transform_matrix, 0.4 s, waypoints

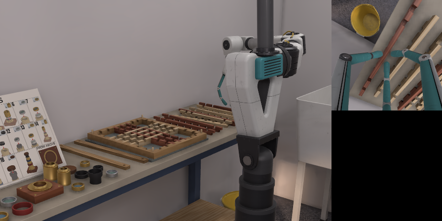R 544 -621 50, 0 0 -100, -2 100 0, 23, tips 0 -18 199, 15 9 200, -15 9 199. Base. Camera -865 1458 689, 64 -72 -26, -75 -66 0
matrix: -1.000 -0.021 0.003 0.544 -0.021 1.000 -0.001 -0.621 -0.003 -0.001 -1.000 0.050; gripper: 0.023; thumb: 0.000 -0.018 0.199; index: 0.015 0.009 0.200; middle: -0.015 0.009 0.199
base: 0.000 0.000 0.000

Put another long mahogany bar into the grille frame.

matrix: -1.000 -0.030 -0.001 0.545 -0.030 1.000 -0.006 -0.618 0.001 -0.006 -1.000 0.040; gripper: 0.022; middle: -0.015 0.009 0.200
